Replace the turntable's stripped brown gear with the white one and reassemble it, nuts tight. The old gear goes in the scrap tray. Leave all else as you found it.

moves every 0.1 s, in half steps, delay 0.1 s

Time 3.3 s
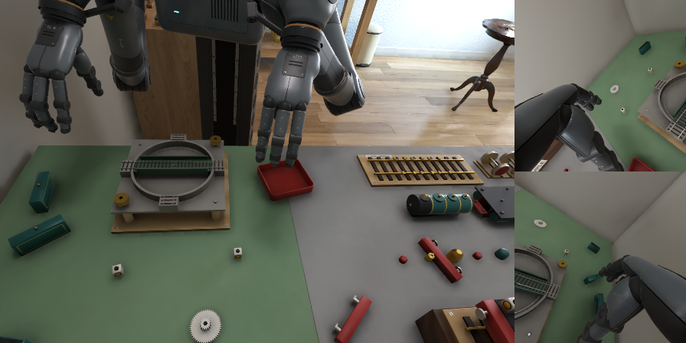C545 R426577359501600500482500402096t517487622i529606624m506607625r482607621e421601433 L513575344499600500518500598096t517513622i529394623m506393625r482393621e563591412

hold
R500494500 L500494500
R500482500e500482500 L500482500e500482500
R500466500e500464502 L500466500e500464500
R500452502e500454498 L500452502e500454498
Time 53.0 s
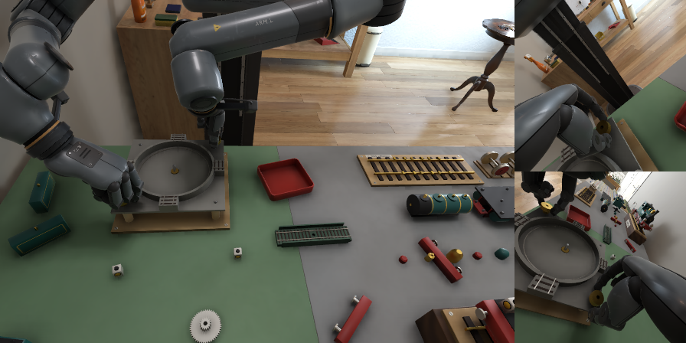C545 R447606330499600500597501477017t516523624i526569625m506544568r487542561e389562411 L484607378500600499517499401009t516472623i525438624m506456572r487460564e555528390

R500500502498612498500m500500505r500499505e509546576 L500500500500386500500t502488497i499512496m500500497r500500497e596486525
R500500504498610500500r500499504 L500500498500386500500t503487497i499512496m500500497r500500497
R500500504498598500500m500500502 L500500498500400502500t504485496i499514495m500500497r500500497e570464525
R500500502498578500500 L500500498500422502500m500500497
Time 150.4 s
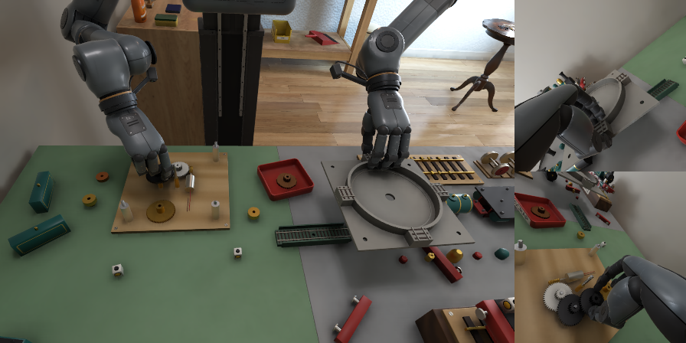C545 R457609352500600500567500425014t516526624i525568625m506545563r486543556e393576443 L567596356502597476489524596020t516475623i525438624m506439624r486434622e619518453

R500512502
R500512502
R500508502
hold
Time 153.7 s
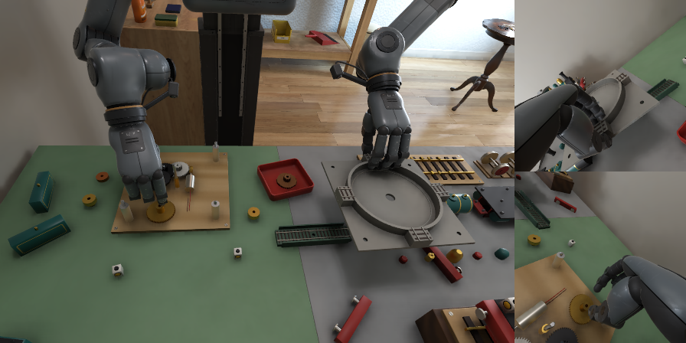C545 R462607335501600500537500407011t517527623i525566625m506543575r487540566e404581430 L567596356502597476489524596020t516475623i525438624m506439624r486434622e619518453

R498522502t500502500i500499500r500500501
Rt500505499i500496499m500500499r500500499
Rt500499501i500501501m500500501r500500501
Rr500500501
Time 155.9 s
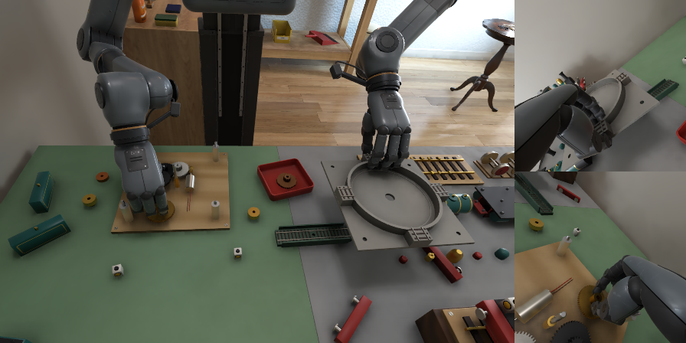C545 R461616335500600500537500407001t515534623i525559624m506544572r487540563e405582433 L567596356502597476489524596020t516475623i525438624m506439624r486434622e619518453

R502438500t503509498m500500497r500500497
R500426500m500500497r500500497
R500424502500502500500
R503444512500506500500m500500497r500501497
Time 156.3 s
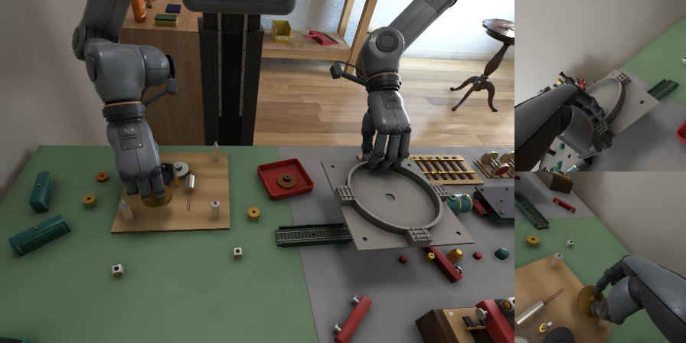C545 R461603335500600500537500407001t516534623i525559624m506544568r487540560e404581429 L567596356502597476489524596020t516475623i525438624m506439624r486434622e619518453

R506470522500510500500
R511490541500516500500m500500497
R514498555500520500500m500501498r500501499
R514504561500522500500
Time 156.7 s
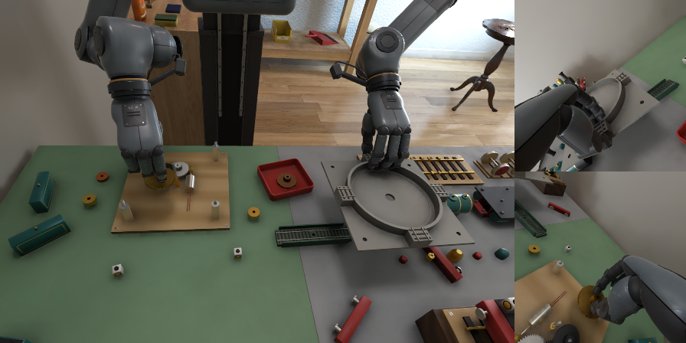C545 R463597341500600500528500404001t516534623i525559624m506544565r487541557e405582430 L567596356503597476489524596020t516475623i525438624m506439624r486434622e619518453

R514506559500522500500
R511508547500518500500
R508506532500512500500
R503506516500506500500
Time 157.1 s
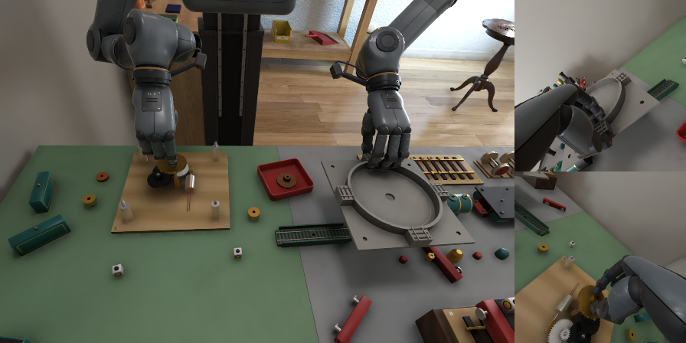C545 R465598352500600499513499401002t516534623i525559624m506545564r487542557e407585440 L567596356502597476489524596020t516475623i525438624m506439624r486434622e619518453

R500504506502502500500
R500502500
hold
hold
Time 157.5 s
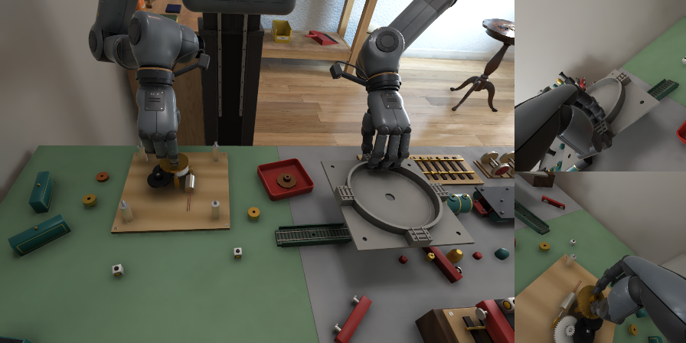C545 R466599353500600500512500401002t516534623i525559624m506545564r487542557e408585441 L567596356503597476489524596020t516475623i525438624m506439624r486434622e619518453

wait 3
R498502502
R498504502
R498508502
R498510500
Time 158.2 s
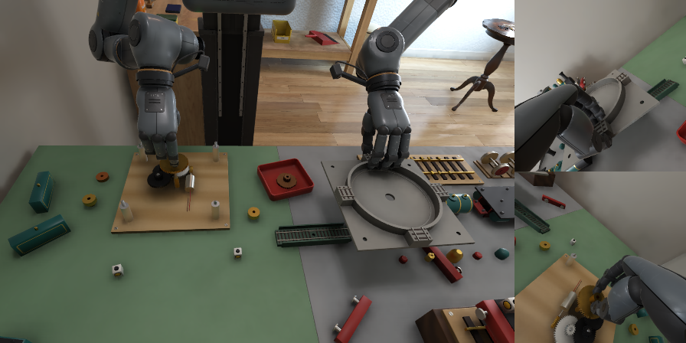C545 R465600354500600500512500401002t516534623i525559624m506545564r487542557e408585442 L567596356502597476489524596020t516475623i525438624m506439624r486434622e619518453

R498510500
R500510502
R500510502
R500510502
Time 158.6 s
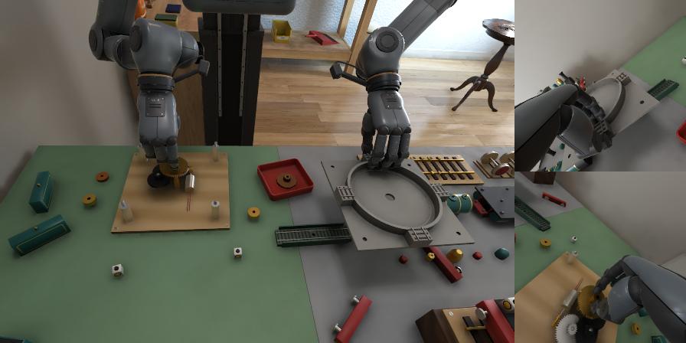C545 R465602354500600500512500401002t516534623i525559624m506545564r487542557e407585443 L567596356503597476489524596020t516475623i525438624m506439624r486434622e619518453

R500510502
R500512502
R500512502
R500510502
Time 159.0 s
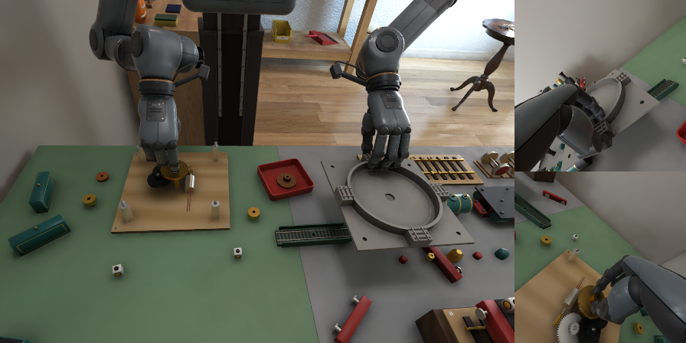C545 R465605354500600500512500401002t516534623i525560624m506545564r487542557e407585444 L567596356503597476489524596020t516475623i525438624m506439624r486434622e619518453

R500510502
R500510502
R500510502
R500510500
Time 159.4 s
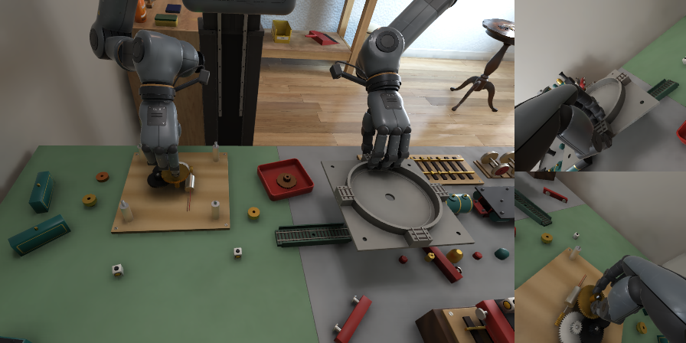C545 R465607354500600500512500401002t516535623i525560624m506545564r487542557e407585445 L567596356503597476489524596020t516475623i525438624m506439624r486434622e619518453

R500512500
R500512502
R500508502
Li498523490r500508497
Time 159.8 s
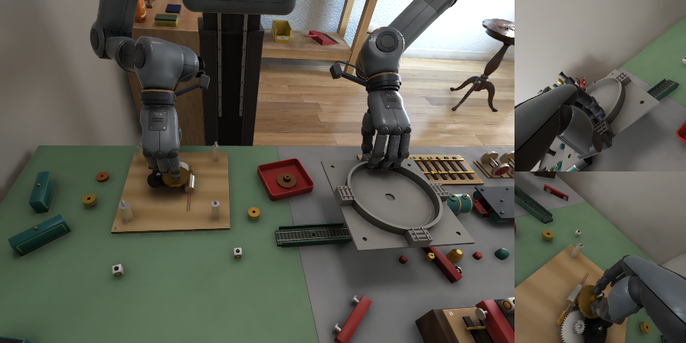C545 R465610354500600500512500401002t516534623i525560624m506545564r487542557e407585446 L567596356503597476489524596020t516475623i525438624m506439624r486434622e619518453

hold
hold
Rt502504499i500495499 L484496503498502500500r500507498
Rt500501500i500500501 L465494509
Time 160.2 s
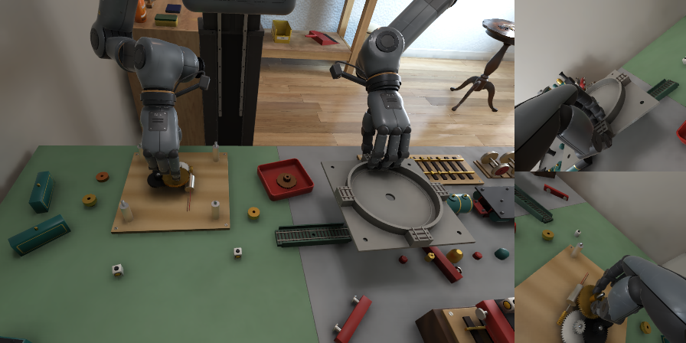C545 R465610353500600500512500401002t516534623i525560624m506545564r487542557e407585446 L567596356503597476489524596020t516475623i525438625m506439624r486434621e619518453

R500498500t500499500i500501500 L441494512
R498494500t500498500i500501499 L421494516e491530461
R498482500t500498500i500502499 L401492519e484542445
R500466500t500497500i500503500 L389492520500502498500
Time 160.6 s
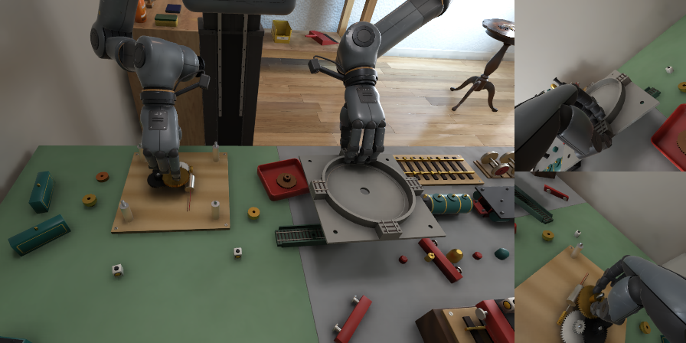C545 R465609354500600500512500401004t516533623i525562625m506545564r487542557e407585446 L553595359502597476489524597020t516475623i525438625m506439624r486434622e618523448

R500446500t500497500i500504500 L381492524
R498434500t501496500i500502500m500499505r500499504 L377492525
R488446501500498500500i500501500m500498507r500499505 L373492525e438570414
R472466502m500498507r500500506 L373492525e422564411
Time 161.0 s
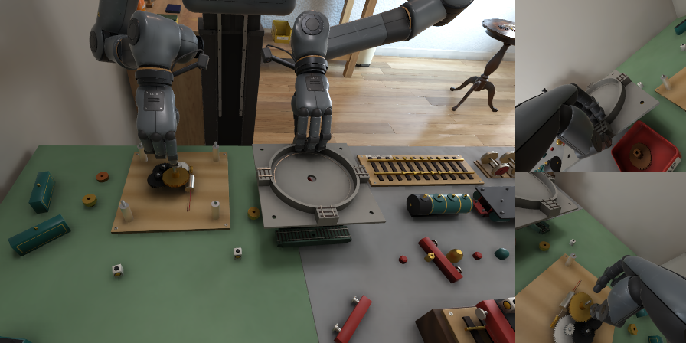C545 R465598354500600500512500401009t516529623i525565625m506544566r487541559e408585442 L527594364503597477491523597020t516475623i525438625m506439624r486434622e610537433

R452484503500496500500t500499500m500500506r500499506 L373492525500502500500e408560418
R434494507500496500500t500499500r500499505 L373494525e399558427
R418498508500496500500m500501503 L375494525e387550434
R408502508500496500500 L375494525e382542444
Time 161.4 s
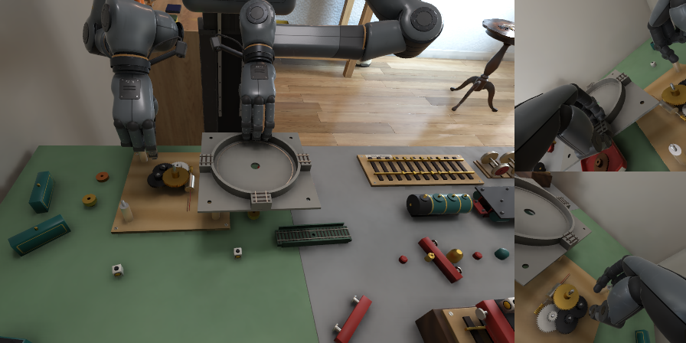C545 R453595354500600500515500401011t516528623i525565625m506544573r487540566e403583445 L500593369503597478491523597020t516475623i525438625m506439624r486434622e591551415

R404504509500496500500m500500501 L377496525e379534456
R404506509500496500500 L383498524500502500500e383526468
R414506508 L395500521e396518479
R428506507498498500500 L411502518e411512488
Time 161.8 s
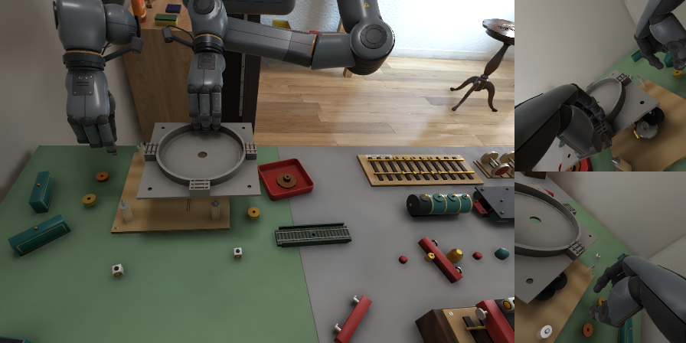C545 R433596356500600500518500402011t516527623i525565625m506544575r487540566e395577457 L474593374503597478492522597020t516475623i525438625m506439624r486434622e565558405

R446506506498496502500 L435508515e436508496
R464504505500496502500 L459514509498502502500e460506501
R482502501 L480526505e482506503
L494536502e496508504
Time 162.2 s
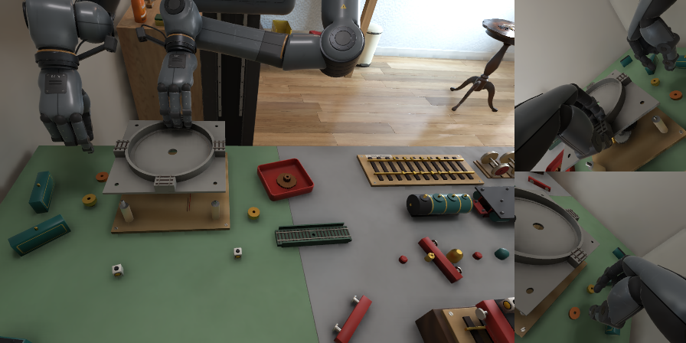C545 R422597357500600500520500402011t516527623i525565625m506544575r487540566e392573463 L462596377503598478493522597020t516475623i525438625m506439624r486434622e550561404

L500534500e500506506
L502524500e502504504
L502512502
hold
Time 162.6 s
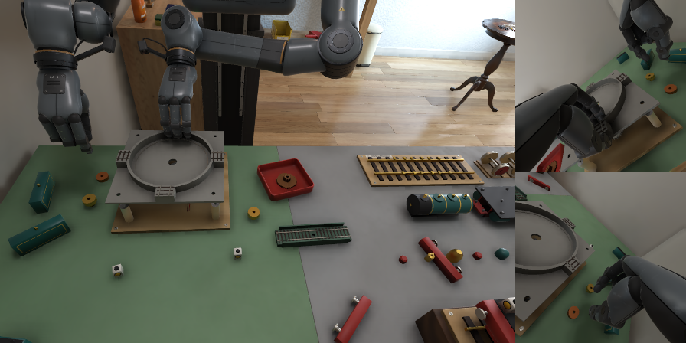C545 R422597357500600500520500402011t516527623i525565625m506544575r487540566e392573463 L461603377502598478493522597020t516475623i525438625m506439624r486434622e549562405

hold
hold
Rt500499501i500503501
Rt500490502i501512503
Rt500477502i502526502
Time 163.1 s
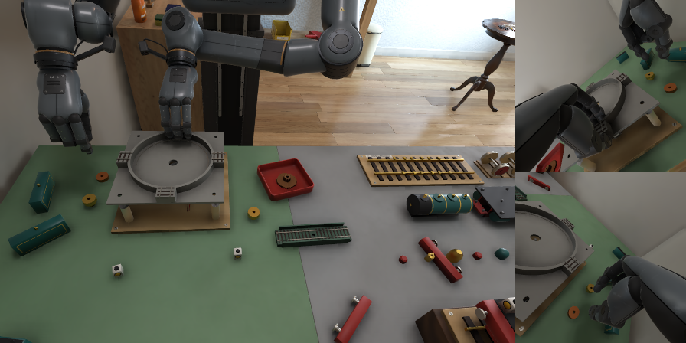C545 R422597357500600500520500402013t516526624i525567625m506544575r487540566e392573463 L462603377502598478493522597020t516475623i525438625m506439624r486434622e550562405

Rt500467499i503533499
Rt501469496i503527496
hold
hold
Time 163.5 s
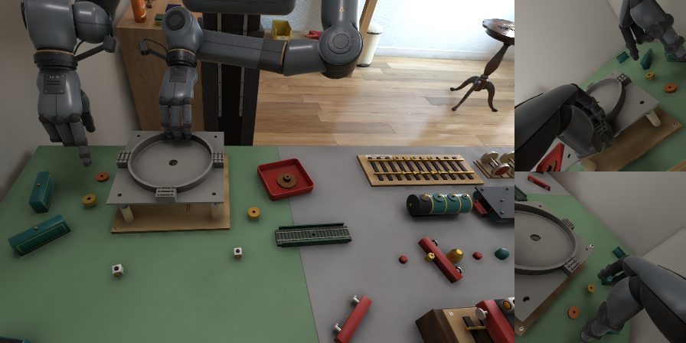C545 R422597357500600500520500402063t517492623i528600625m506544575r487540566e392573463 L462603377502598478493522597020t516475623i525438625m506439624r486434622e550562405

Rt500497499
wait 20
Lt505462485r499508497
Lr499508497
Lr499507497
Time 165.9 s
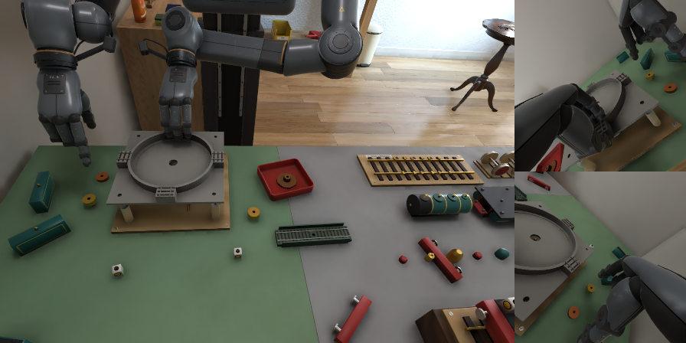C545 R422597357500600500520500402069t517487622i529601625m506544575r487540566e392573463 L462603377502598478493522597020t516475623i525438625m506439624r486434621e550562405

Lr499506498
hold
Lr499506498
hold
hold
hold
Lt504462485r499506498
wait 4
Lm500512495r499506498
hold
Lr499506498
Lr499506498
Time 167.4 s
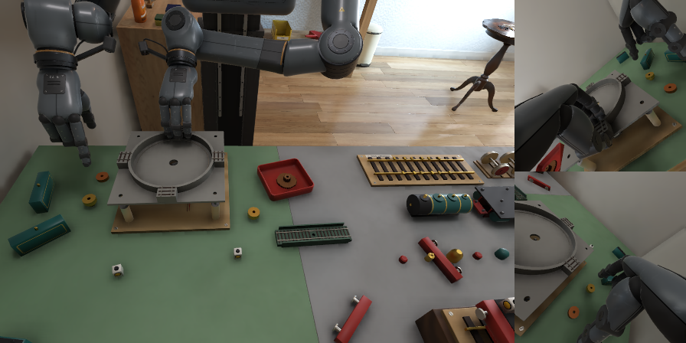C545 R422597357500600500520500402069t517487622i529602625m506544575r487540566e392573463 L462603377502598478493522597020t517475623i525438625m506439625r486434621e550562405

Lm500512494r499506498
Lt503462484r499506498
Lr499506498
Lr499506498
Lr499506498
Lr499506498
Lr499506498
Lr499506498
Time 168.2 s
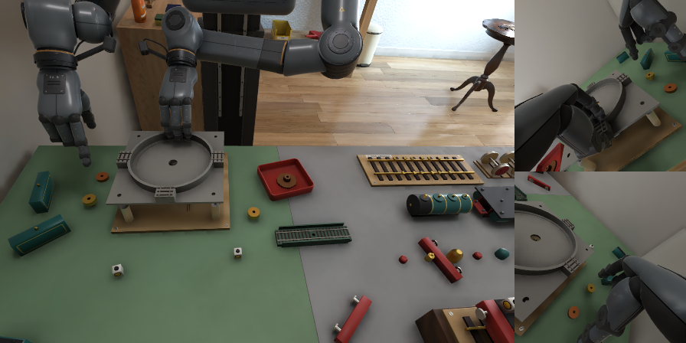C545 R422597357500600500520500402069t517487622i529602625m506544575r487540566e392573463 L462603377502598478493522597020t516475623i525438625m506439625r486433621e550562405

Lr499506498
Lr499506498
Lr499506498
Lr499506498
Lr499506498
Lr499506498
Lr499506498
Lt505462484r499506498
Lt505462485r499506498
Lr499506498
Lr499505499
Lr499505499
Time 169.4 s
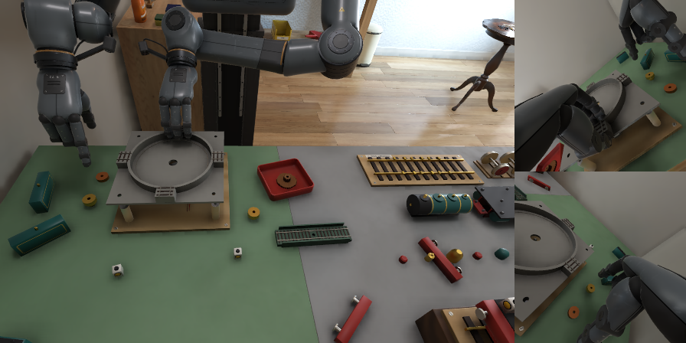C545 R422597357500600500520500402070t517487622i529602625m506544575r487540566e392573463 L462603377502598478493522597020t516475623i525438625m506439625r486433621e550562405

Lr499505499
Lr499506498
Lr499506498
Lr499506498
Lr499506498
Lr499506498
Lr499506498
Lr499505499
Lr499505499
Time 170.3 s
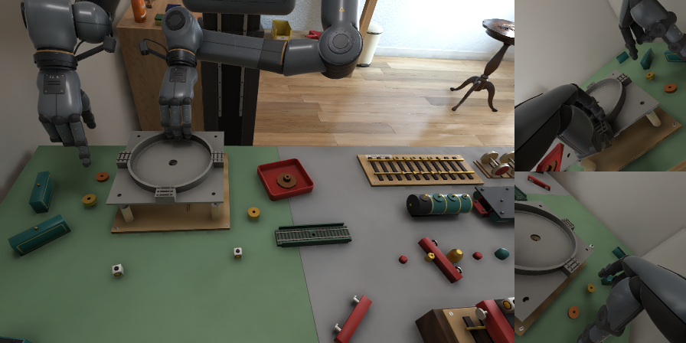C545 R422597357500600500520500402070t517487622i529603625m506544575r487540566e392573463 L462603377502598478493522597020t516475623i525438625m506439625r486433621e550562405

Lr499505499
Lr499506498
Lr499506498
Lr499506498
Lr499506498
Lr499506498
Lr499506498
Lr499505499
Lr499505499
Lr499505499
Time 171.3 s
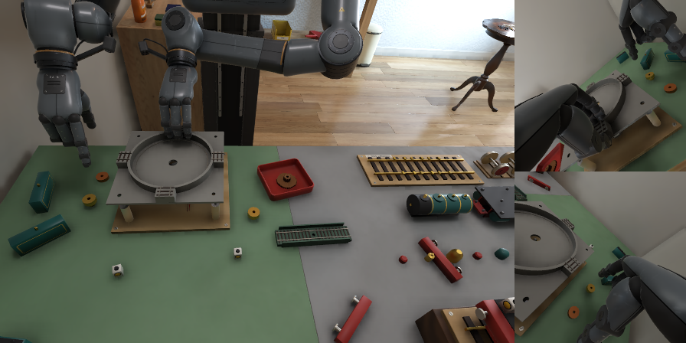C545 R422597357500600500520500402070t517487622i529603624m506544575r487540566e392573463 L462603377502598478493522597020t516475623i525438625m506439625r486433621e550562405

Lr499506498
Lr499506498
Lr499506498
Lr499506498
Lr499506498
Lr499506499
Lr499505499
Lr499506498
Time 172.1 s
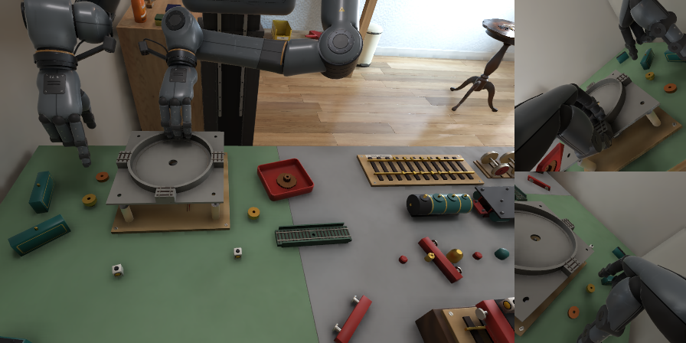C545 R422597357500600500520500402070t517487622i529603624m506544575r487540566e392573463 L462603377502598478493522597020t516475623i525438625m506439625r486433621e550562405

Lr499506498
Lr499506498
Lr499506498
Lr499506498
Lr499506498
Lt505462485r499505499
Lr499505499
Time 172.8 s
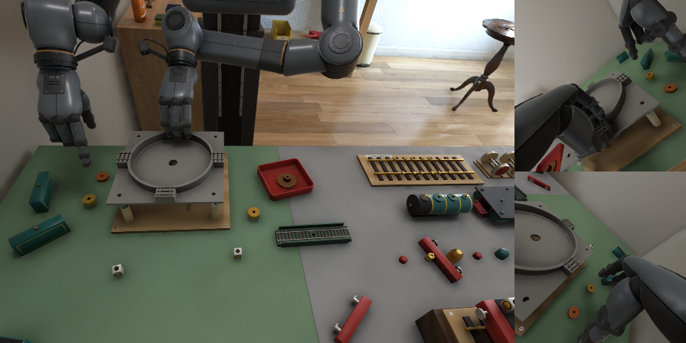C545 R422597357500600500520500402070t517487622i529603624m506544575r487540566e392573463 L462603377502598478493522597020t516475623i525438625m506439625r486433621e550562405

Lr499505499
Lr499506498
Lr499506498
Lr499506498
Li498523489r499506498
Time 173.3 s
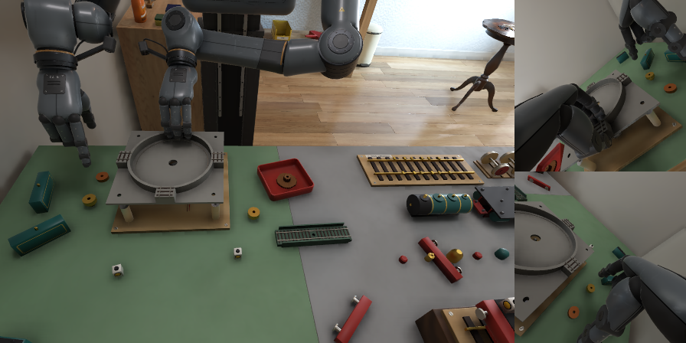C545 R422597357500600500520500402070t517487622i529603624m506544575r487540566e392573463 L462603377502598478493522597020t516475623i525438625m506439625r486433621e550562405

Lr499505499
Lr499505499
Lr499505499
Lr499506498
Lr499506498
Lr499506498
Lr499506498
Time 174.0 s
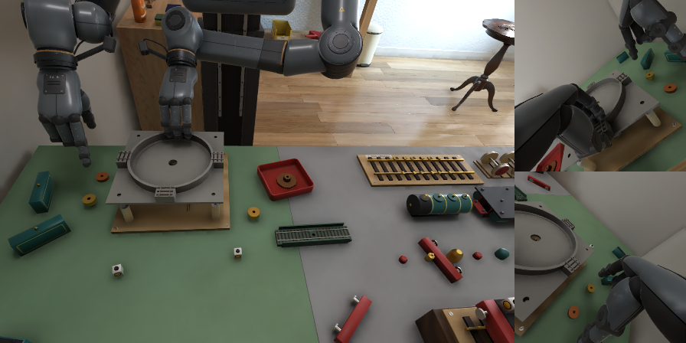C545 R422597357500600500520500402070t517487622i529603624m506544575r487540566e392573463 L462603377502598478493522597020t516475623i525438625m506439625r486433621e550562405

Lr499506498
Lr499505499
Lr499505499
Lr499505499
Lr499506498
Lr499506498
Lr499506498
Lr499506498
